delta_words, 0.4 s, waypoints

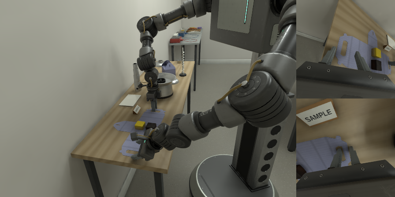R -10 564 975, 0 100 0, 32 0 95, 24. L -95 547 609, -59 66 47, 29 -37 88, 60. Base. Camera 576, -4 45 89, 100 9 0

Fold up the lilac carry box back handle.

R left 1 down 1 away 1 tipaway 0 close 14 L right 1 near 1 tipaway 0 B500500500
